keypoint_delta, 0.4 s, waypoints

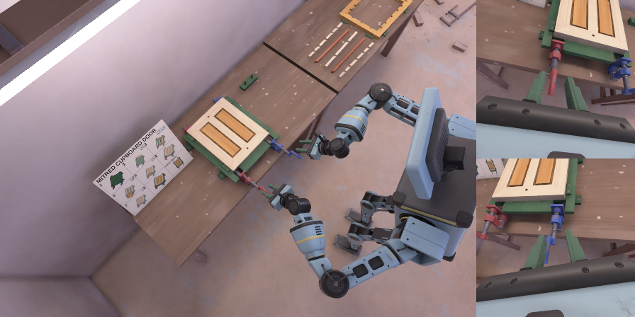R 258 1369 598, -68 65 34, 44 0 90, 35. L 93 1373 381, -56 64 52, 67 -1 74, 35. Base. Camera 2360, -3 93 37, 100 3 0

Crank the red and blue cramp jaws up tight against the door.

R483505445515499549539499533 L500500500500500500500500500 B500500500
